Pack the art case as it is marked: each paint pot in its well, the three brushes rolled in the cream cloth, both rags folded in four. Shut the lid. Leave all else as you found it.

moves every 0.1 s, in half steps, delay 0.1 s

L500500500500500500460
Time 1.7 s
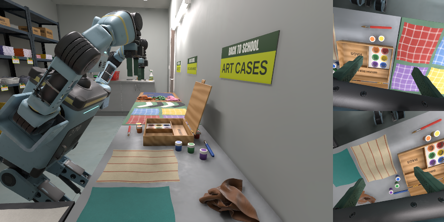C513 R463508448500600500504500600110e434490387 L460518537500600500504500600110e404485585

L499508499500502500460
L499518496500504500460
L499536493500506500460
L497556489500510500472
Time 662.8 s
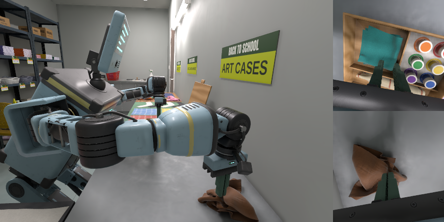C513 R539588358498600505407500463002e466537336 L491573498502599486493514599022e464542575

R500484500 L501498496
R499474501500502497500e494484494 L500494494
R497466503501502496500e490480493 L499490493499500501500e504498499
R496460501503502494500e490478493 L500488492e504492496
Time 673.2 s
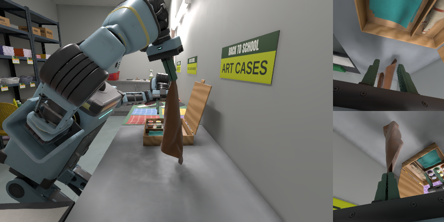C513 R506510405532592521416517552002e454504340 L497557471504577436600500507040e470552569

R499500521511520511500 L499498510
R500500523511520511500 L499498510
R500500523511520511500 L499498510
R499500521511520511500 L500498511
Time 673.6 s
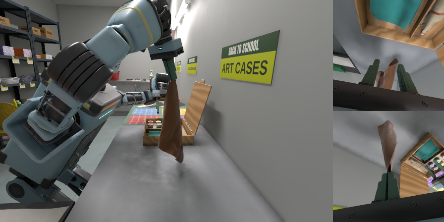C513 R506510409528593524424506565002e455503343 L497557474504577436600500507040e469552570

R500500523511520511500 L499498510
R500500523511520511500 L499498510
R500500523513520510500e517510511 L500498511
R499500521513520510500 L500498511
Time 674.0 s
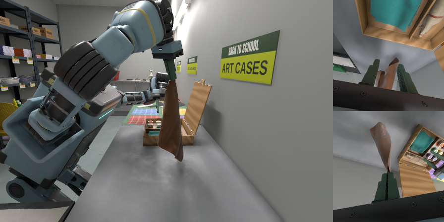C513 R505510414524593528436494576002e457502346 L497556476504577436600500507040e468552572

R500502520511520511500 L500500508
R500500523511520511500 L499500510
R499502524511520511500 L499498510
R499502527511518511500 L500498508
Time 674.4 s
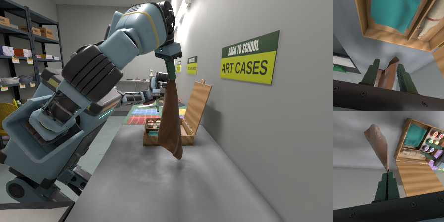C513 R505510419521592533449482584002e459504348 L497556478504577436600500507040e466552573

R499504527510518513500 L500500506
R499504527511518514500 L500500506
R499504530513518513500 L500500506
R499506530511518514500e519514513 L500500506
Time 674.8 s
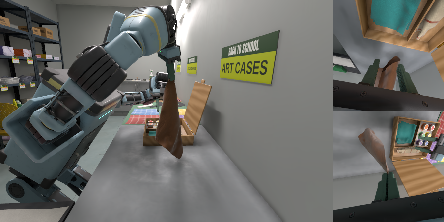C513 R505511425517591538464470588002e461504350 L497556480504577436600500507040e465552574

R499506530511518514500e519514513 L499500504
R497506528510518513500e510506510 L499500504
R497504525509516511500 L499500504
R499502518509512508500
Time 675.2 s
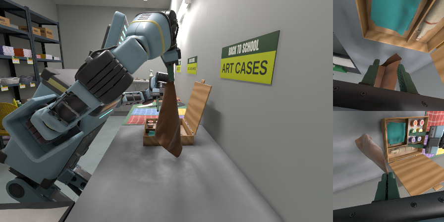C513 R504512432514590542480461590002e464505353 L496556481504577436600500507040e464552575

R500502514506508506500 L500500503
R500502506503504503500 L501500501
hold
hold
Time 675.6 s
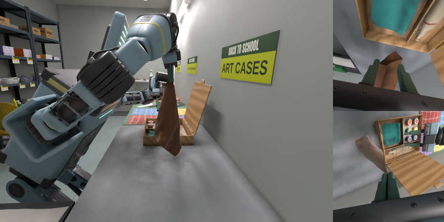C513 R504512434513589545486457589002e465506354 L496556481504577436600500507040e464553576

hold
hold
hold
hold
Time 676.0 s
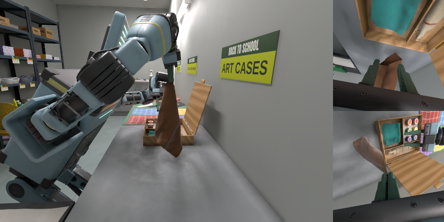C513 R504512434513589545486457589002e465506354 L496556481504577436600500507040e464553576

hold
hold
hold
hold
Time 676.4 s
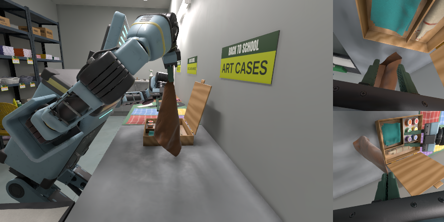C513 R504512434513589545486457589002e465506354 L496556481504577436600500507040e464553576

hold
hold
hold
hold
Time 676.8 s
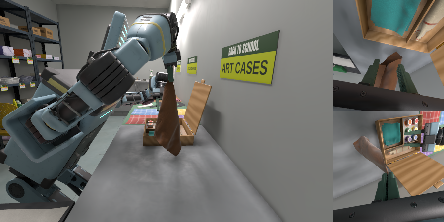C513 R504512434513589545486457589002e465506354 L496556481504577436600500507040e464553576

hold
hold
hold
hold
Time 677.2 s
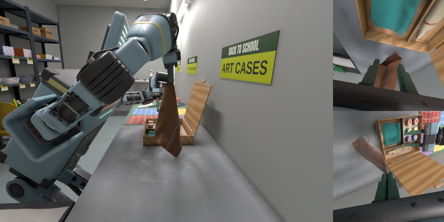C513 R504512434513589545486457589002e465506354 L496556481504577436600500507040e464553576

hold
hold
hold
hold
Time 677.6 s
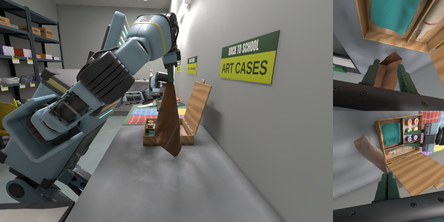C513 R504512434513589545486457589002e465506354 L496556481504577436600500507040e464553576

hold
hold
hold
hold
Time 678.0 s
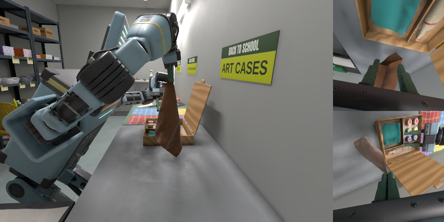C513 R504512434513589545486457589002e465506354 L496556481504577436600500507040e464553576

hold
hold
hold
hold
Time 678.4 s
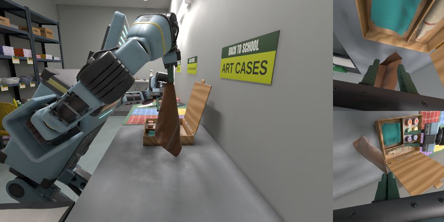C513 R504512434513589545486457589002e465506354 L496556481504577436600500507040e464553576

hold
hold
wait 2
R500504494
R500510486
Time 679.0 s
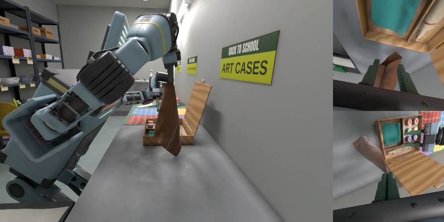C513 R504512434513589545486457589002e465506354 L496556481504577436600500507040e464553576

R498520473500502503500
R498526465
R498530459500500503500
R498532459
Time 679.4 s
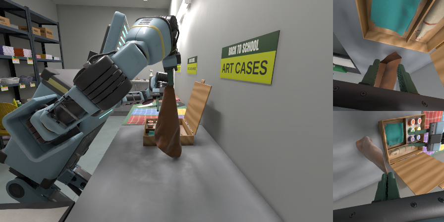C513 R504516429512589545487457589002e464509348 L496556481504577436600500507040e464553576

R498532459500500503500
R497534458
R497534458500500503500e481524462
R498534459e481522465
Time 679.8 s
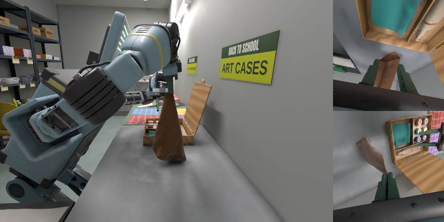C513 R504524420511589545487457589002e461515340 L497556481504577436600500507040e464553576

R497534460500500503500e481522468
R497536460 Le499494501
R498536459500500503500
R498534459
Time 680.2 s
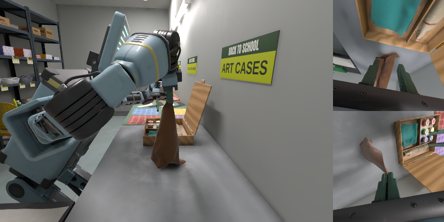C513 R503531411509589545488456589002e457521332 L496556481504577436600500507040e464552576

R497536460500500503500
R497538463
R498540462500500503500
R498538465500500503500
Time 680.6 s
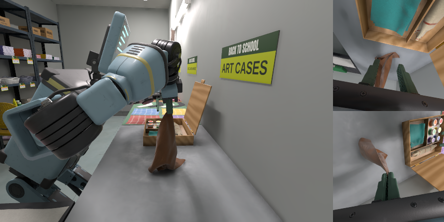C513 R503539402508589545489456589002e453527326 L497556481504577436600500507040e464552576

R498538465501500504500
R498540465
R497540463500500503500
R498540465500500503500
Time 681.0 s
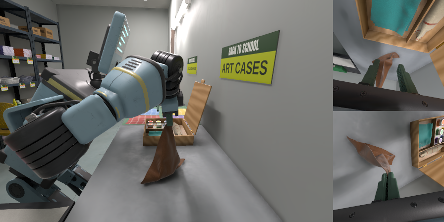C513 R502548394506589546490455589002e448532321 L497556481504577436600500507040e464552576

R498540465503500503500
R498540465503500503500
R497540463501500504500e476516485
R497540463e472512483
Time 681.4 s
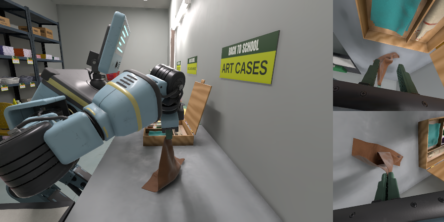C513 R502557386504588547490453588002e443538317 L497556481504577436600500507040e464552576

R498540465500500503500
R498540465501500504500
R498540465501502504500
R498538465501502504500
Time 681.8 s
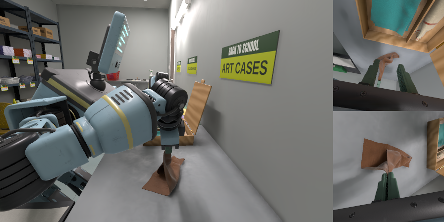C513 R501566378501588548491452587002e437541314 L496556481504577436600500507040e464552576

R497538463501500504500
R498540465501500504500
R497540466501500504500
R497536469
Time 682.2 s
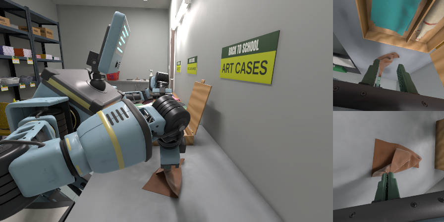C513 R501574370499587549494451587002e433544311 L496556481504577436600500507040e464552576

R498526476500500503500
R500516486
R500508494
hold
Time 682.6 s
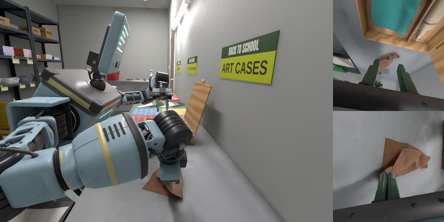C513 R500580365497587550494450586002e431546311 L496556481504577436600500507040e464552576

hold
R504498499 L500502494503500500500
R508494497 L504504487503502500500
R515492493 L505506477506504500500
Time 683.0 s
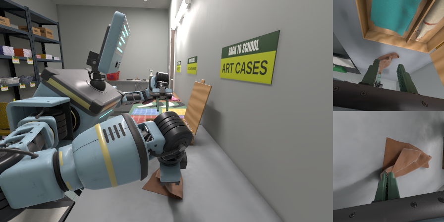C513 R501581365497587550494450587002e431546311 L496556481504577437600500507040e464552575

R521490493 L507508470508506500500
R524488490 L508508466510508498500
R525488488 L509510465511508500500
R525488488 L508510463511508500500
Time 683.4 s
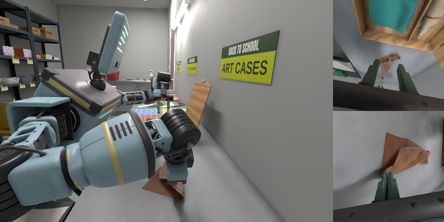C513 R505578363497587550494450587002e435546312 L498558475501581441600500502040e470551569

R527490490501500499500e517492508 L508510463508508500489
R527494490e517488508 L509512465510508498500
R528500488501500496500e513496507 L511514466513510498500
R527506487500502492500 L512518467513512498500
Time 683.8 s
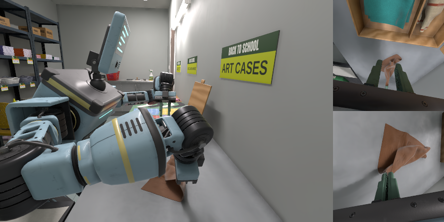C513 R511576361497586550494450586002e439544314 L500560467498585447600500496029e478549559

R527508487500502492500 L514520469511512497500
R525510488500500492500 L512520470511512497500
R527512490500500492500 L512520470513512498500
R528512488500500492500 L512522470513512498500
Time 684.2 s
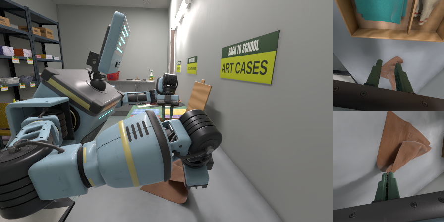C513 R517578358502586551491450586002e441545315 L503565460495590456599499486029e483548549

R528510488500500492500 L511522469513512498500
R525512488500500492500 L512520470511512497500e514488457
R522516488501500493500 L512520470511514497500
R521520490501502493500 L511520469511514497500
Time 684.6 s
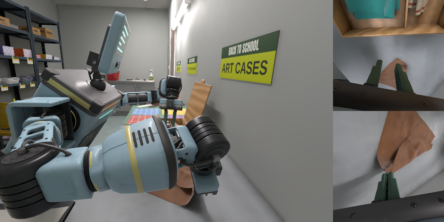C513 R523581356508586551488450586002e443546316 L506569453492594466597500477029e487546539

R521524490500502494500 L511522469513514496500
R520524488500500494500 L512522470511514494500
R518524490 L512522470511514494500
R518524490500500494500 L511520472510514496500
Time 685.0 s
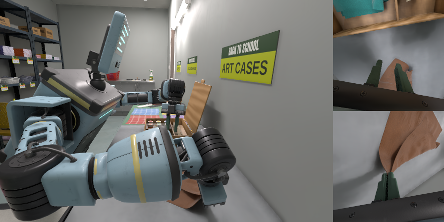C513 R527586353512585551486450586002e444548317 L508574446491596475594500466029e489545529

R517522491 L510518473510514496500
R513516493500500497500 L507514479508510497500
R508510497 L504508487506506497500
R504506499 L503504494
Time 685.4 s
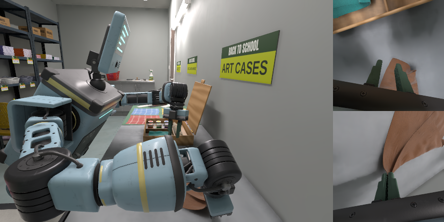C513 R531590351514585551484451586002e446550318 L510578440492598484590500457029e490545519

hold
hold
hold
R499498499500500500527
hold
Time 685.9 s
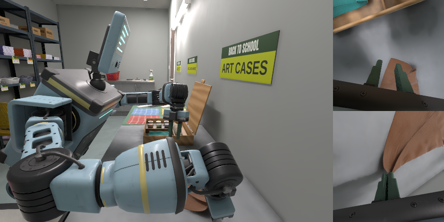C513 R531591351514585551484451586002e447550318 L511579439493599485590500456029e490544518

R500496497
R499494496
R494488494499496499500 L500502497
R489480492494490500500 L500504494
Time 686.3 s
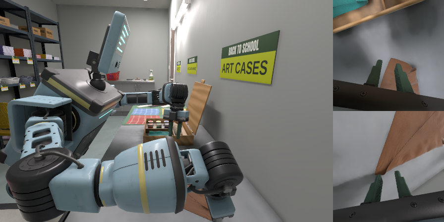C513 R531590351514585551484451586029e446550318 L511579439493599485590500456029e490544518

R482468490492482503500 L500506492503502500500
R476460493490478502500 L501508490
R470466499486478497500 L503510489501502499500
R466476506483480495500 L503510489503502497500
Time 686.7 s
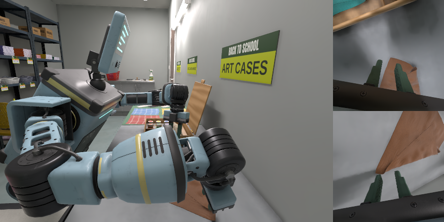C513 R527583349508588547472457586029e446546318 L511580437492599486589500455029e490545515

R462488513482482490500e467484482 L503508489
R461494517481484487500 L503508489503502500500
R459496519481484487500 L501510490504502499500
R461496520480484489500 L501510490
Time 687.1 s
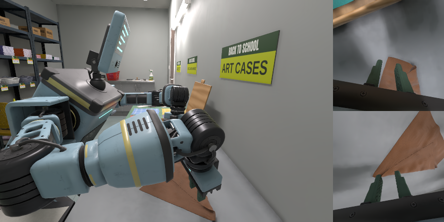C513 R519580351509593536459470586029e440544315 L511582435493599488589500454029e490545513

R462496519480484486500 L503508489503500497500
R462494519480484486500 L503508489
R461494520481484487500 L501508490503502497500
R461496520483482489500 L501510490
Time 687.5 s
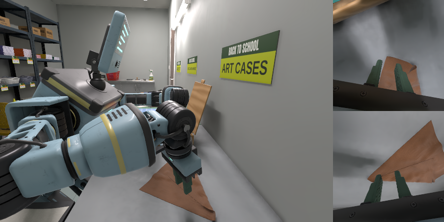C513 R511579355515596523447488584029e433543312 L512584433495599490589500454029e490545510

R461502523483480492500 L503510489503500500500
R462508527486480497500 L503510489504500499500
R462516533489478503500 L501512487
R459522536492474506500 L501512487501502499500
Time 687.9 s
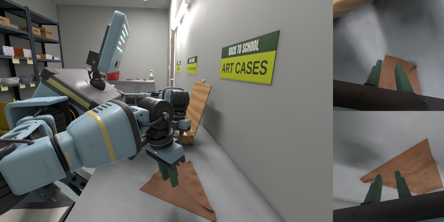C513 R502579360519597513435502576029e429543310 L512586431496600493588501453029e490545506

R459524539493472510500 L503512489501502499500
R461524537494474511500 L503512489501502499500
R462524536494476509500 L501514487
R465522533494476509500e513496504 L501512490501500499500
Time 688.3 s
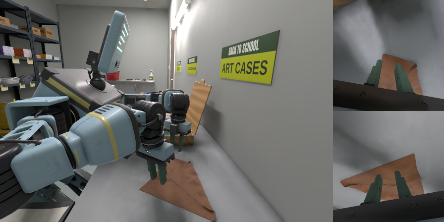C513 R493584368511599510421502561029e431544311 L513589428497600494588500452029e490546503

R473516524496482507500 L501508493
R483510517497488503500 L500504494501500499500
R492504509499494501500 L500502497
Le500492503
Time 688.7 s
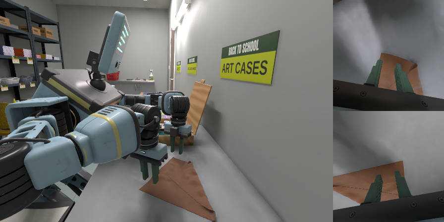C513 R487588374505600508413501549029e434544312 L513591426497600495588500452029e489547501

hold
hold
R500504500 L499502499
R497510503499500501500 L500504497
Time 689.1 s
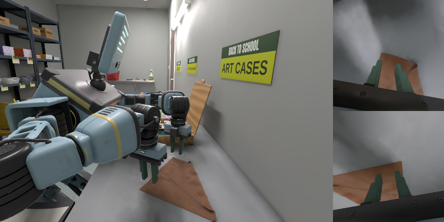C513 R487588374505600508413500548029e434544312 L513591426498600495588500452029e489546501

R494516506 L500510497
R494520509499500501500 L500514500503502500500
R493522507497502503500 L500516500
R493524507 L501516499501500499500
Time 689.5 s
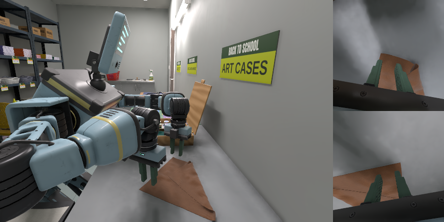C513 R486591375504600507413500548029e435545312 L513593426497600496587500451029e489547500

R494524506499500501500 L501516499
R497520506497500500500 L499516499
R499516504 L499514499
R499514501 L500512500
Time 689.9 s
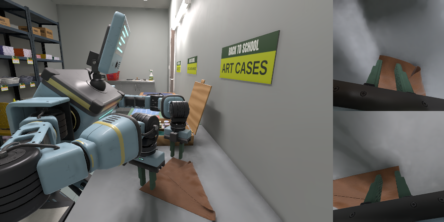C513 R485596376503600505413500549029e436547313 L513597425498600497587500451029e489549500

R501510499 L500510500
R501506499 L500506500
hold
hold
